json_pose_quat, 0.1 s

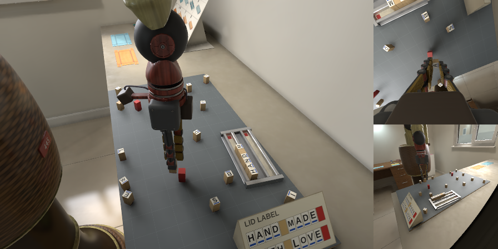R 473 -56 121, 0 -1 -100, -29 -96 1, 17. Camera 443 -407 522, 14 75 -65, 98 -20 -2
{"arm": {"position": [0.473, -0.056, 0.121], "rotation": [0.006, 0.989, -0.146, 0.003], "gripper": 0.017}}

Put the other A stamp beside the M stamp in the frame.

{"arm": {"position": [0.512, -0.040, 0.126], "rotation": [0.010, 1.000, 0.023, 0.001], "gripper": 0.014}}
